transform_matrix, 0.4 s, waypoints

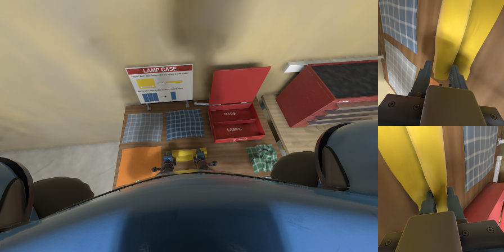R 331 -98 30, 71 0 -71, 71 0 71, 24. L 322 102 45, 65 -1 -76, -76 -1 -65, 36. Base. Head -6 63. Camera 93 -6 920, 45 -5 -89, -10 -99 0
right matrix: -0.001 0.705 0.709 0.331 1.000 0.002 0.000 -0.098 -0.001 0.709 -0.705 0.030; gripper: 0.024
left matrix: 0.001 -0.761 0.649 0.322 -1.000 -0.009 -0.008 0.102 0.012 -0.649 -0.761 0.045; gripper: 0.036
base: 0.000 0.000 0.000
head: -0.102 1.098

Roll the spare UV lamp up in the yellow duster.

right matrix: -0.001 0.705 0.709 0.331 1.000 0.000 0.001 -0.099 0.001 0.709 -0.705 0.030; gripper: 0.016
left matrix: 0.001 -0.920 0.391 0.326 -1.000 -0.006 -0.012 0.101 0.013 -0.391 -0.920 0.051; gripper: 0.067
